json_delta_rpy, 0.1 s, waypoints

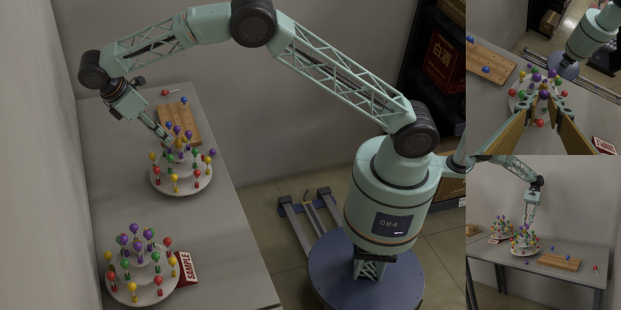R 89 -791 223, -18 49 -86, 78 60 18, 23. Base. Camera 1372 -430 1397, -72 -7 -69, -11 99 0

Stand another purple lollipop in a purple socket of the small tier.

{"arm": {"position": {"x": 0.0, "y": 0.0, "z": -3.7}, "rotation": {"roll": -0.5, "pitch": -0.3, "yaw": -0.1}, "grip": 0.00}, "base": {"forward": 0.1, "left": 0.2, "turn_left": 0.0}}
